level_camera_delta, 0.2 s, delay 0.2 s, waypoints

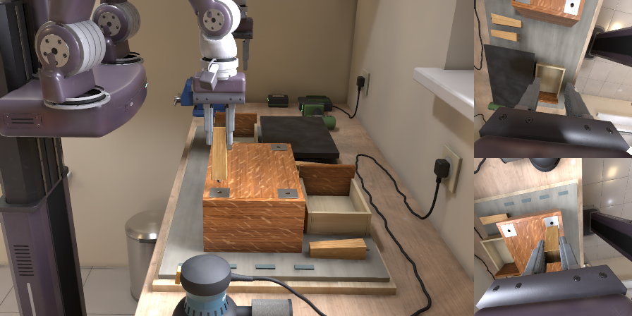R -31 325 870, 0 100 -1, -100 0 0, 28. L -5 272 1283, 0 100 0, -100 0 1, 48. Base. Camera 589, 0 39 92, 100 -1 0

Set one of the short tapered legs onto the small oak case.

R501512486500500500490 L499500500499501500500 B500500500
